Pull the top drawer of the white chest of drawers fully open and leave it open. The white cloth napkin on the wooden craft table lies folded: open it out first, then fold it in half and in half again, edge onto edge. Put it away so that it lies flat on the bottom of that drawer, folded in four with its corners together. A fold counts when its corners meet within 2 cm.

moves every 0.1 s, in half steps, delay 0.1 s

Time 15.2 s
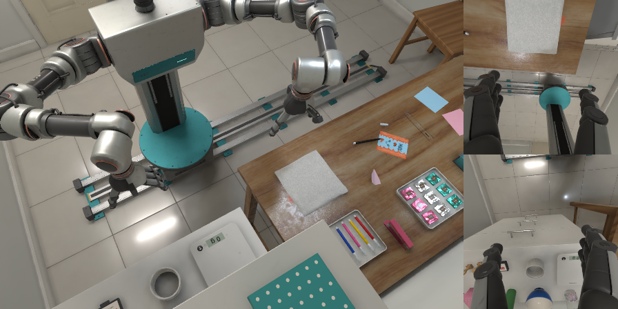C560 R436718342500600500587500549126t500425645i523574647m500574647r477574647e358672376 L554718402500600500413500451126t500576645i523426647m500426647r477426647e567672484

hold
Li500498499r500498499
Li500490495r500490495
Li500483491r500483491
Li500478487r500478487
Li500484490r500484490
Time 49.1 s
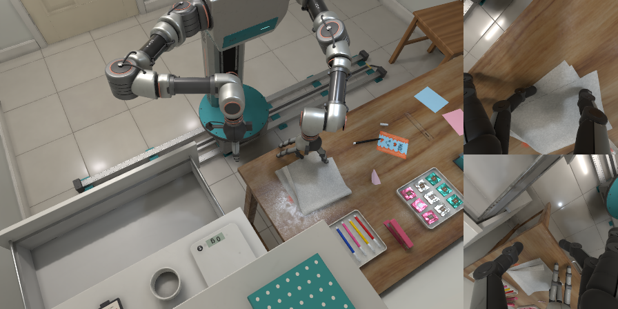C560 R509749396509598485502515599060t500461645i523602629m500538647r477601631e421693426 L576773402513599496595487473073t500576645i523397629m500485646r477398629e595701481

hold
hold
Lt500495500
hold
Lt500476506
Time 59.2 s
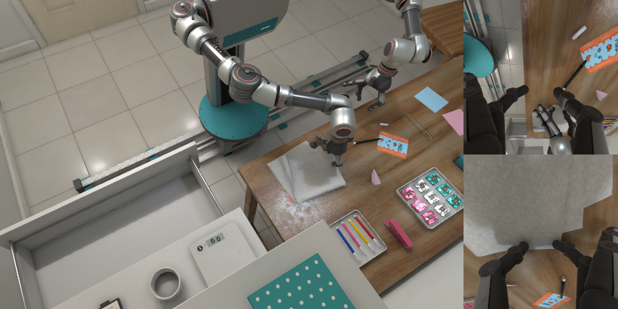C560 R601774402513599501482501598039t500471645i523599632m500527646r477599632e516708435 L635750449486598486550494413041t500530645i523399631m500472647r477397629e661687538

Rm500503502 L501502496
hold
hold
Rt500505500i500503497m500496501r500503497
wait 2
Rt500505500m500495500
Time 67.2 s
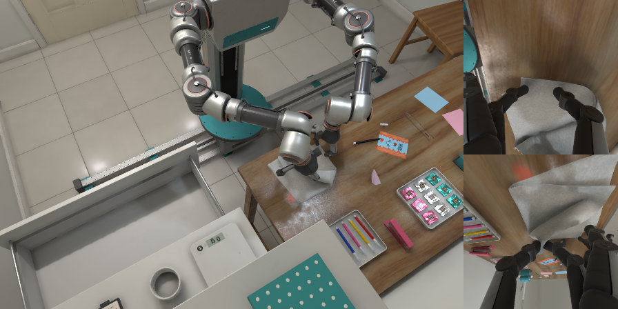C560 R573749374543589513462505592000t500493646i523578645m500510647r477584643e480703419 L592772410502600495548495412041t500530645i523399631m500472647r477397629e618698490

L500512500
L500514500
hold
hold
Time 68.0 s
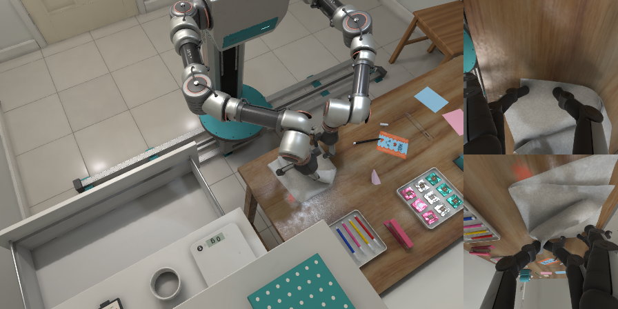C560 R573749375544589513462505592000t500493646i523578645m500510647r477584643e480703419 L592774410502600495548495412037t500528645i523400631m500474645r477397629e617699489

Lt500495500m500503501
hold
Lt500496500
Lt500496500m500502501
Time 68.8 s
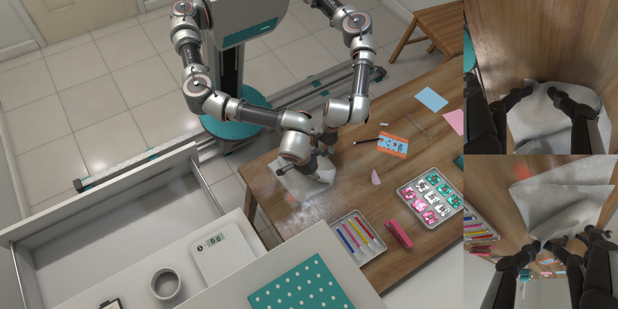C560 R573749375544589513462505592000t500493646i523578645m500510647r477584643e480703419 L592774410502600495548495412022t500520645i523400631m500480645r477397629e617699489

Lt500496500
Lt500496500m500502501
L502510499500500498500t500496500m500501502
Lt500496500m500501502
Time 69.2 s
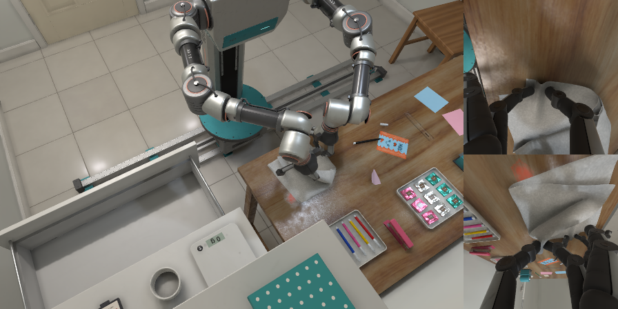C560 R573749375544589513462505592000t500493646i523578645m500510647r477584643e480703419 L592774410502600495548495412015t500516645i523400631m500483645r477397629e617699489

L502510500t500496500m500501502
Lt500496500m500502501
Lt500496500
Lt500496500m500502501
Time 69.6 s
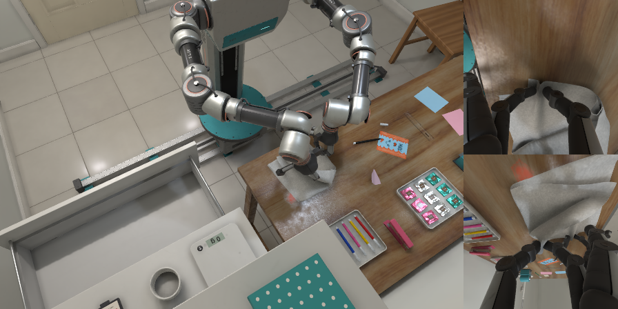C560 R573749375544589513462505592000t500493646i523578645m500510647r477584643e480703419 L592774410503600495548494412008t500512645i523400631m500486645r477397629e617699489

Lt500496501m500501502
Lm500501502
Lt500496500m500502501
Lt500495500m500503501
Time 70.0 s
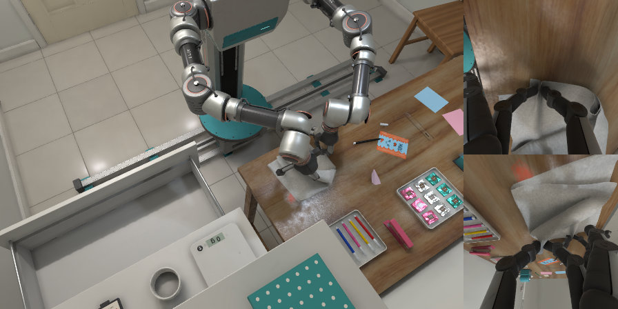C560 R573749375544589513462505592000t500493646i523578645m500510647r477584643e480703419 L592774410503600495548494413002t500508645i523400631m500489646r477397629e617699489

Lt500495500m500503501
Lt500499500m500503501
Lt500488494i500499499m500515493r500502502
Lt500474484i500501501m500534478r500505505
Lt500464474i500505504m500547461r500506505
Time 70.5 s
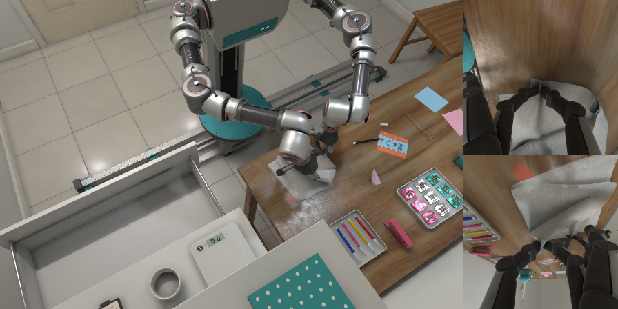C560 R573749375544589513462505592000t500493646i523578645m500510647r477584643e480703419 L592774410503600495548494413000t500507646i523400632m500490646r477397629e617699489

Lt500464473i500507505m500548460r500507505
Li500507506r500506505
Li500507505r500506505
Li500507504r500507505
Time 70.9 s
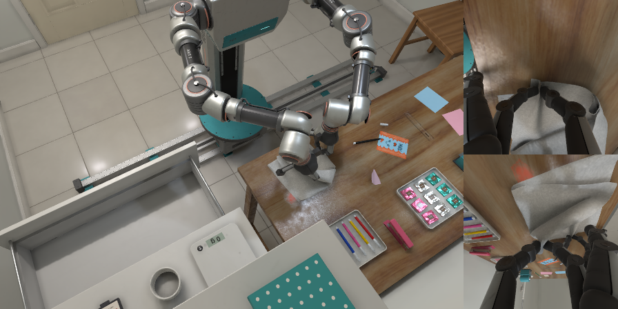C560 R573749375544589513462505592000t500493646i523578645m500510647r477584643e480703419 L592774409503600495548494413000t500507645i523407637m500490646r477405635e617699489

L500510502i500506504
L501498502i500505503
L501482502i500506503r500505503
L504458501i500504502r500506503
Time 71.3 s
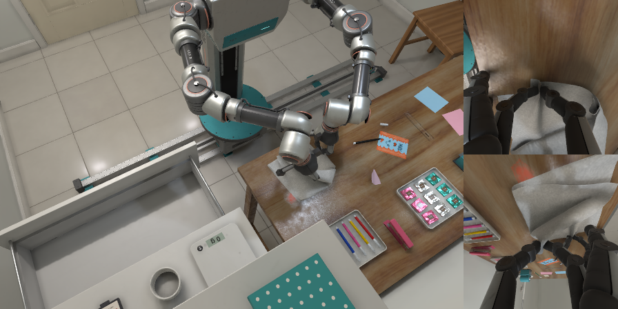C560 R573749374543589513462505592000t500493646i523578645m500510647r477584643e480703419 L592773410503600495548494412000t500507645i523414641m500490646r477412640e617699489

L508438502i500503502e504458507
L515432499i500504502r500504502
L522438495i500503501r500504502
L524450494i500501500r500504502
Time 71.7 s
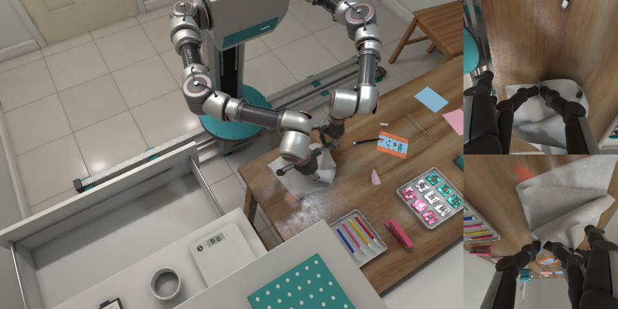C560 R573749375544589513462505592000t500493646i523578645m500510647r477584643e480703419 L595760410503600495548494412000t500507645i523419644m500490646r477417643e618691490

L522458493i500501500
L514474495i500502501r500503501
hold
L500498500
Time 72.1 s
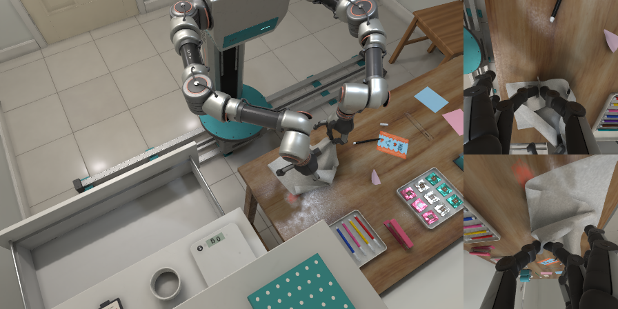C560 R573749375543589513462505592000t500493646i523578645m500510647r477584643e480703419 L599753408503600495548495412000t500507645i523421645m500490646r477422645e618688491

L500500500
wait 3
L500500502
hold
hold
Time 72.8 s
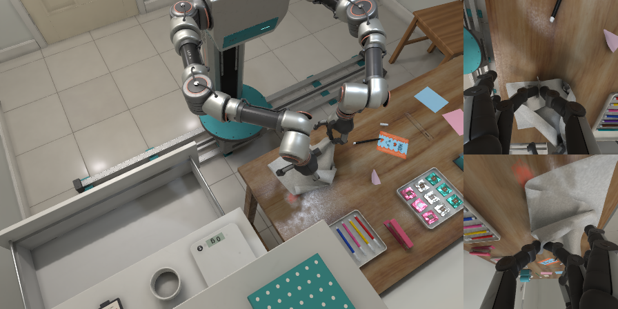C560 R573749374543589513462505592000t500493646i523578645m500510647r477584643e480703419 L598753409503600495548495412000t500507645i523422645m500490646r477422645e618688491

hold
R493492502501508502500 L500494502
R484484506503516505500e479478495 L499486506
R475476508504524509500e470474497 L498480508
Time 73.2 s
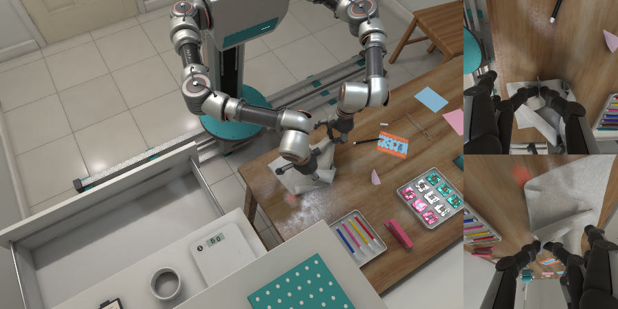C560 R572748375543590512466504594000t500493646i523578645m500510647r477584643e479702418 L598752409503600495548495412000t500507645i523422645m500490646r477422645e619687491

R471472509505528512500t500522488m500469482e472476497 L498478510498500500500
R469470509507530512500t500525485m500464477e471476499 L500476508
R469468509507532512500t500528482m500460472e478470499 L500472508
R467468510507534514500t500531479m500457467 L500470510
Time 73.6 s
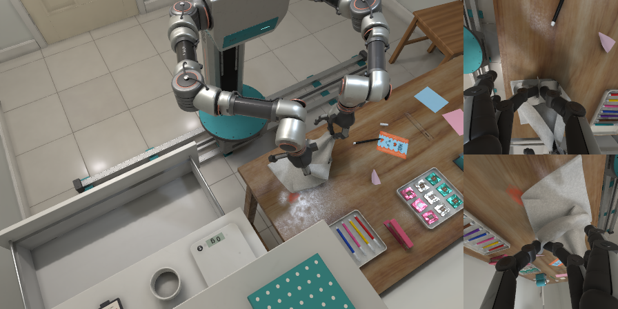C560 R566742376537592507487498599000t500493646i523578645m500510647r477584643e472697418 L598747411503600494548493413000t500507645i523422645m500490646r477422645e620684493

R467468510507534514500t500534476m500453462 L499468512
R467468510507532514500t500536473m500450457 L499466512498500500500
R467468510507532514500t500535475m500452460 L497466514
R468468511507534512500t500530481i500497501m500458469r500503498 L498464516498498500500
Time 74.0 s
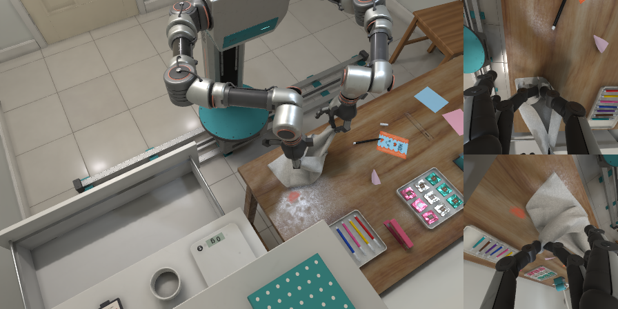C560 R558735379529596503513493599000t500493645i523578645m500510647r477584643e467690418 L598740413504600493548492413000t500507645i523422645m500490646r477422645e622679496

R468466513508534510500t500525485i500495502m500464477r500501499 L496462517
R469468515506534510500t500519490m500472485r500502499 L496462517499500498500
R471468518502536507500i500499500r500503498e471470507 L494464517
R470470521501536502500t500520490i500502499r500505497e463470507 L493466519498500500500
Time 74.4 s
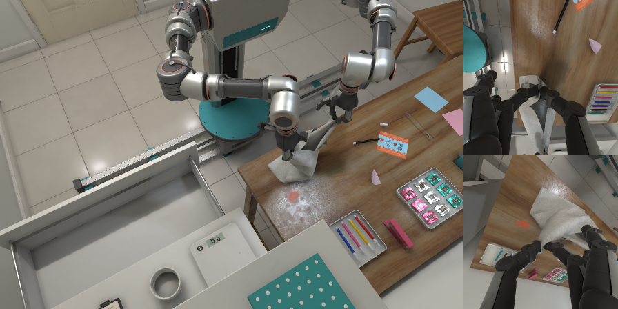C560 R551728381522597500539491592000t500493645i523574647m500510647r477583644e463685419 L597731417505600492548491413000t500507645i523422645m500490646r477422645e624674499

R471470524502536500500t500522488m500469482r500505497 L493466521498500500500
R473470524502536500500t500521489m500470483 L493466521499500498500
R474468522501536502500t500522488i500502499m500469482 L491466520499500498500
R474470522500536502500t500521489m500470483 L491468520496500499500
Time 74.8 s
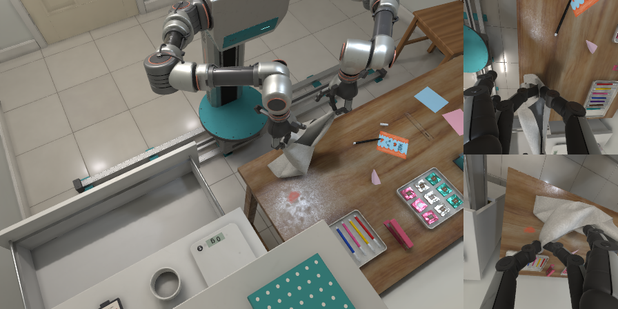C560 R545721386521598495563491577000t500493646i523576646m500510647r477587641e455680420 L595724421506599490548489413000t500507645i523422645m500490646r477422645e626668502

R473470524500536500500t500522488m500469482 L490468522496500499500
R473470526502536500500 L490468524
R473468524502536500500t500520489m500472484e476472513 L488468524498500500500
R474470522500536500500 L488470522497500497500
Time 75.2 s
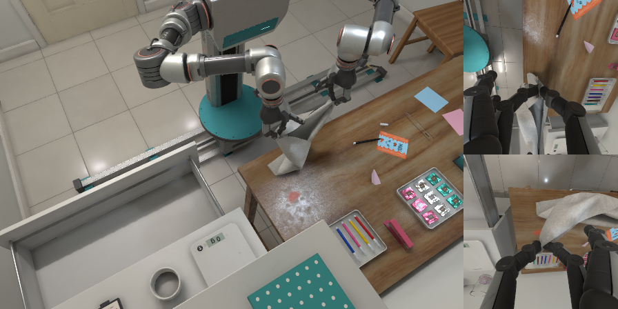C560 R539715392518598489582491557000t500493646i523577645m500510647r477588641e449675422 L593717426507599488548486414000t500507645i523422645m500490646r477422645e627663507

R473468524500536500500t500522488m500469482 L490468524497500497500
R473470524502536500500t500520489m500472484 L488470524496500499500
R475470525502536500500 L488470524496500499500
R476472523500536500500 L490470524497500497500
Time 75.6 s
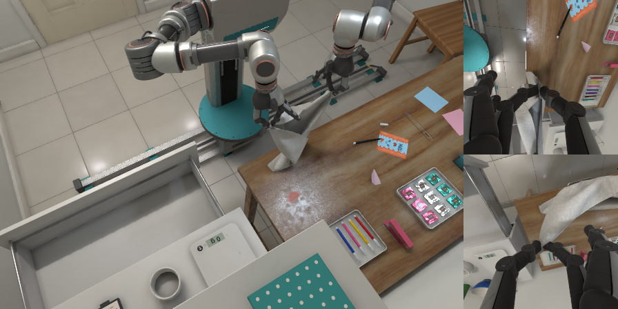C560 R533708397515598485594491532000t500493646i523577645m500510647r477588641e443670425 L590710431508598484548482414000t500507645i523422645m500490646r477422645e629658511

R474472520500536500500 L490468524
R474474520501536496500 L487470526497500497500
R477476519501536494500e480480516 L488472524
R479480518502536492500 L488474524496500499500
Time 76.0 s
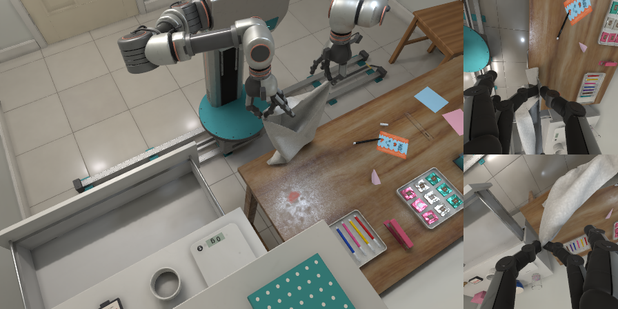C560 R527702401512597481599489505000t500493646i523577645m500510647r477588641e439667428 L588703437511598482547479415000t500507645i523422645m500490646r477422645e629653515

R480482516502534492500 L488474524496500499500e499476522
R482482516502534490500 L490478522497500497500
R482482514503534488500 L491478520497500497500
R480484514502534490500 L491478520497500497500
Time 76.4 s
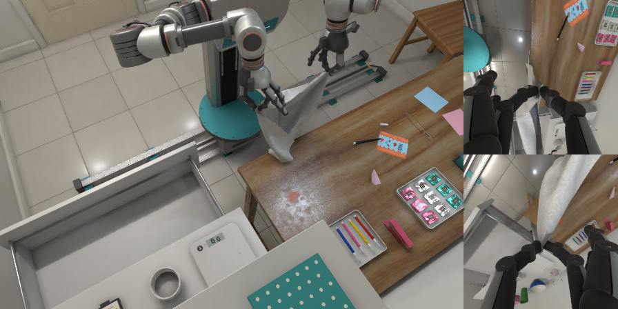C560 R523698405514597479596482479000t500493646i523577645m500510647r477588641e434664431 L585698442512597479547475415000t500507645i523422645m500490646r477422645e629649520

R480484516502536490500 L491480520497500497500
R482484516502536490500 L491482518496500499500
R482484516502534490500e478490515 L491484518496500499500
R482484514500534490500e475490517 L492486517497500497500
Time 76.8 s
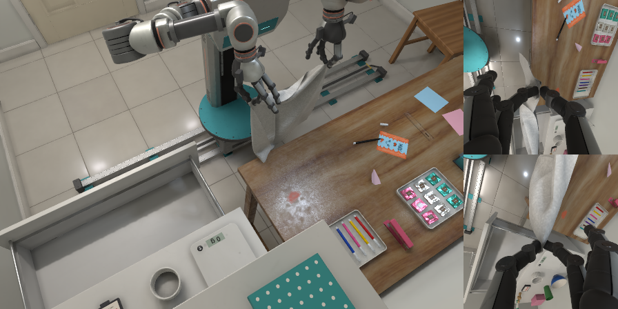C560 R519694408515596477585475454000t500493646i523577645m500510647r477588641e429663433 L583694446514596476547472416000t500507645i523422645m500490646r477422645e629646523

R480484514500534490500e478494515 L492486517497500497500
R480484514502534490500e478494513 L492484515496500499500
R482484514502532490500 L494486515496500499500
R485486513502528490500 L495488513
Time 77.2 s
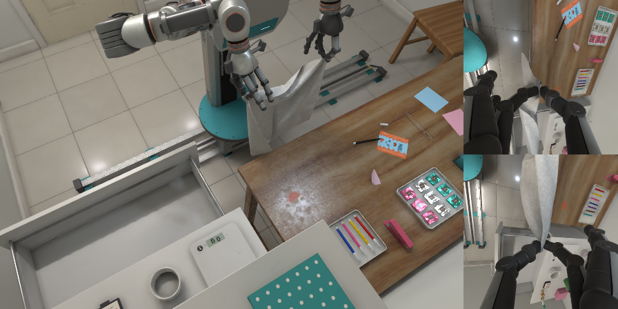C560 R514691411517595474568470433000t500493646i523577645m500510647r477588641e424661436 L582690449515595473546469417000t500507645i523422645m500490646r477422645e629643526

R487488511502526492500 L495490511499500498500
R487490509499522494500 L495490511499500498500
R490492508499518494500 L496492509498500500500
R492494506501516496500 L496492509498500500500
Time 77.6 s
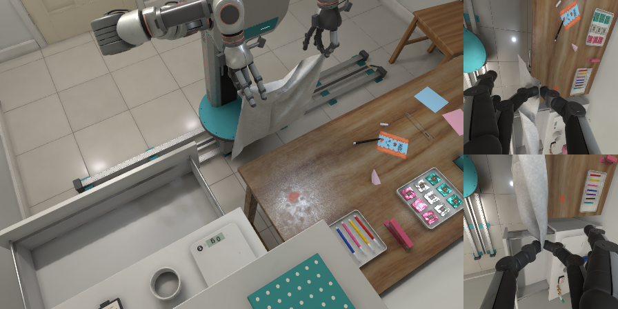C560 R511688413517594471553466422000t500493646i523577645m500510647r477588641e421660438 L581688452516594471546467418000t500507645i523422645m500490646r477422645e629641528

R495494505500512498500 L496494507
R497496503500506498500 L499496504
hold
hold
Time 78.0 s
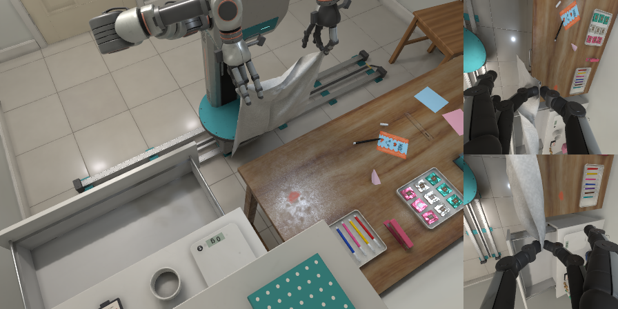C560 R510687414517594470546466418000t500493646i523577645m500510647r477588641e420660439 L580687453517594471546466418000t500507645i523422645m500490646r477422645e628640529

hold
hold
hold
R500500502
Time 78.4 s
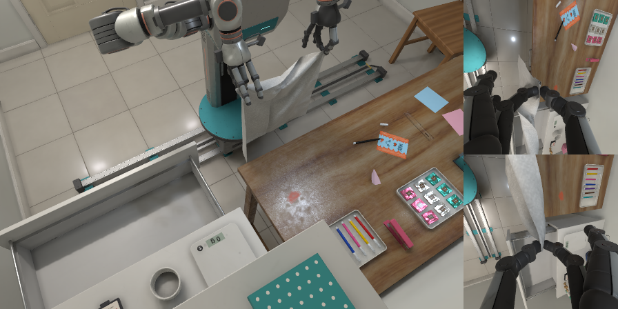C560 R510687414517594470546466418000t500493646i523577645m500510647r477588641e420660439 L580687453517594471546466418000t500507645i523422645m500490646r477422645e628640529

hold
L500500500498500500500
hold
hold
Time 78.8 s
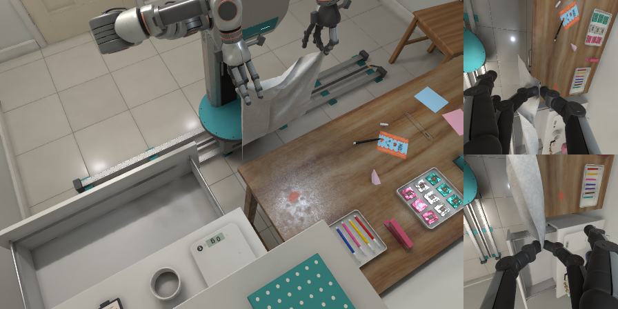C560 R510687414517594470546466418000t500493646i523577645m500510647r477588641e420660439 L580687453517594470546466418000t500507645i523422645m500490646r477422645e629640529

hold
hold
hold
hold
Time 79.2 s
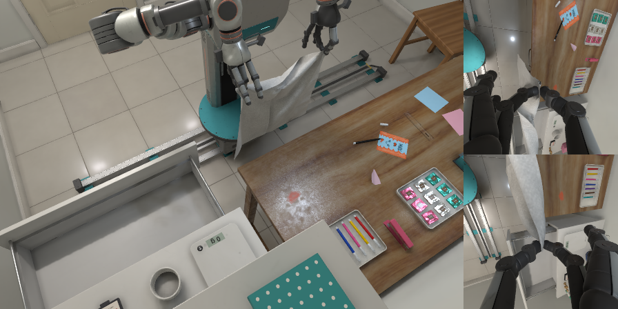C560 R510687414517594470546466418000t500493646i523577645m500510647r477588641e420660439 L580687453517594470546465418000t500507645i523422645m500490646r477422645e629640529

hold
hold
hold
hold
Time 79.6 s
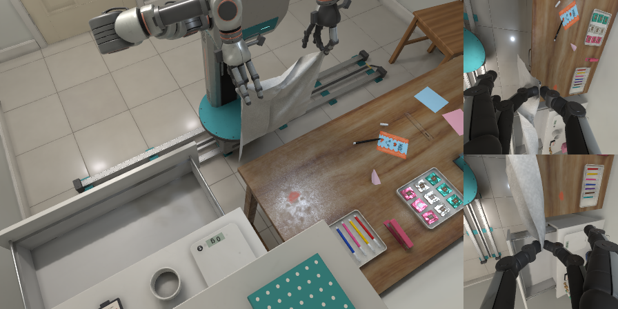C560 R510687414517594470546466418000t500493646i523577645m500510647r477588641e420660439 L580687453517594470546465418000t500507645i523422645m500490646r477422645e629640529

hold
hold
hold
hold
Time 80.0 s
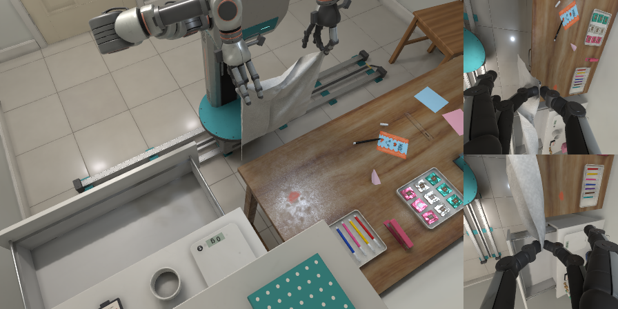C560 R510687414517594470546466418000t500493646i523577645m500510647r477588641e420660439 L580687453517594470546465418000t500507645i523422645m500490646r477422645e629640529

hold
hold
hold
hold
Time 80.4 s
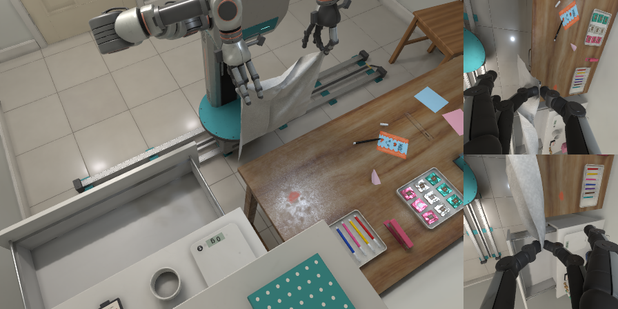C560 R510687414517594470546466418000t500493646i523577645m500510647r477588641e420660439 L580687453517594470546465418000t500507645i523422645m500490646r477422645e629640529

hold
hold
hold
Le513526481
Le524550463
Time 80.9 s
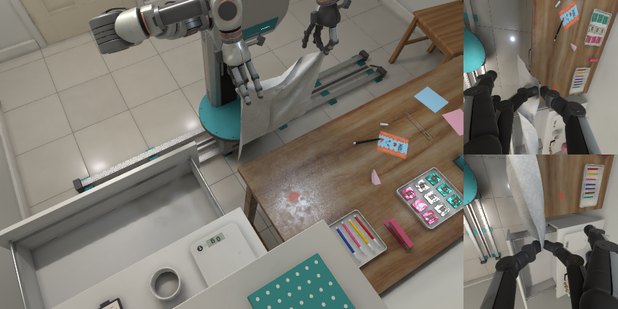C560 R510687414517594470546466418000t500493646i523577645m500510647r477588641e420660439 L580687453517594470546465418000t500507645i523422645m500490646r477422645e629640529

Le523558456
Le517558457
Le511558455
L498502500e509558457
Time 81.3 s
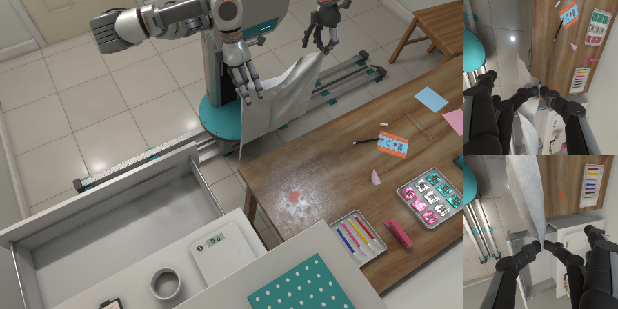C560 R511687414517594470546466418000t500493646i523577645m500510647r477588641e420660439 L580687453517594470546466418000t500507645i523422645m500490646r477422645e634652521

R502516492 L504518491e507534479
R507540479 L511540482500500502500e511508505
R512562470 L517558473497500503500e518514509
R513574462498500500500 L522572468495500505500e524534502
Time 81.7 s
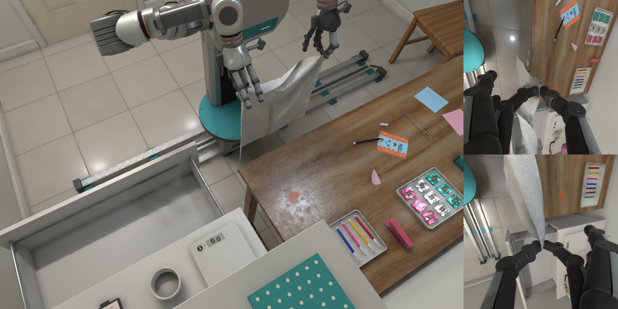C560 R511691412517594470546466418000t500493646i523577645m500510647r477588641e420662438 L581691451516594470546466418000t500507645i523422645m500490646r477422645e636660517

R515584456 L526584463495500505500
R517590455497500497500t500521489i500501500m500470483e503536480 L526590461495500505500
R517592455t500525486m500465478e505534481 L526592461495500505500
R515592456t500528483m500460473e509538480 L524590461494500507500
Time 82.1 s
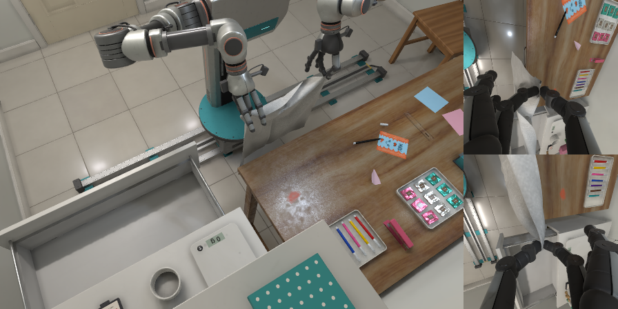C560 R515709403517594469546465418000t500493646i523577645m500510647r477588641e421669434 L586709443513593466547464419000t500507645i523422645m500490646r477422645e641669516

R518590453497500497500t500531479m500457467e512542478 L527588457494500507500
R521590448t500534476m500453462e515536479 L530586454494500507500
R524584444495500497500t500536473m500450457 L533582450492500506500
R527578439493500496500 L534578445490500508500
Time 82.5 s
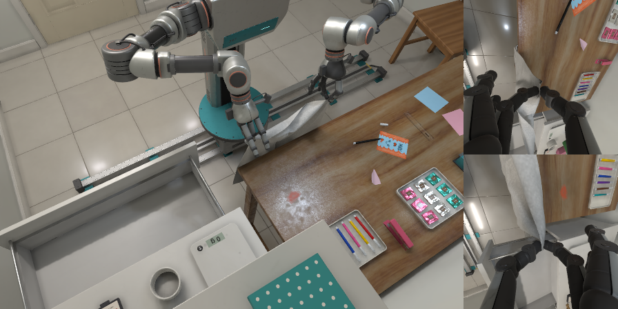C560 R519729393518593468545463419000t500493645i523578645m500510647r477588641e424677429 L592729434509592463549463421000t500507645i523422645m500490646r477422645e645682515

R531572433493500496500 L538570439489498510500
R534570430491500496500 L543566434487498509500
R536566429491500494500 L544562431485498509500
R539562427491500494500e548528479 L544558429485498509500
